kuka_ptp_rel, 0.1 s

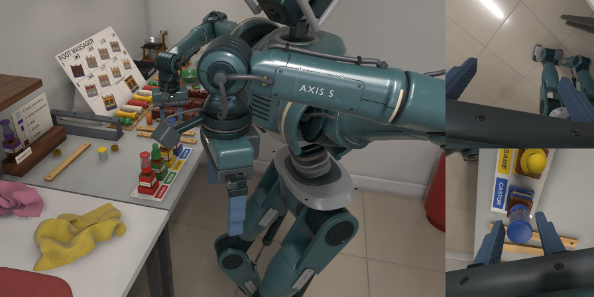R joints 64 86 -76 136 -100 83 143, 295 -320 121, 0 0 -100, 100 -5 0, 43. L joints 16 119 4 115 124 -97 24, 304 397 373, 0 0 -100, 0 -100 0, 110. Torso joints 409. Base. Camera 423 839 753, -21 -82 -53, -97 25 1

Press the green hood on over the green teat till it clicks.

R: PTP_REL {A1 0.52, A2 0.22, A3 0.58, A4 0.21, A5 0.86, A6 0.68, A7 0.35}
